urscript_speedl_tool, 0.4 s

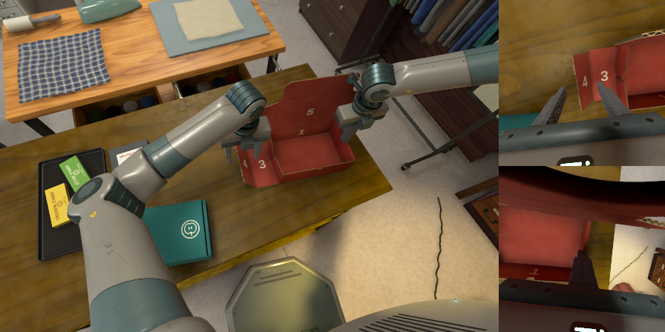R 351 695 431, 10 99 2, 97 -10 23, 0. L 16 690 351, 0 100 0, 97 0 24, 72. Base. Camera 781, 5 91 42, 100 -5 0

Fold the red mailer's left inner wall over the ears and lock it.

speedl(in_tool([0.000, 0.000, 0.000, 0.00, 0.00, 0.00]), a=5) # right
rq_move(255) # right
speedl(in_tool([-0.002, 0.037, 0.062, 0.00, 0.00, 0.00]), a=5) # left
rq_move(112) # left
set_base([0.000, 0.000, 0.000])
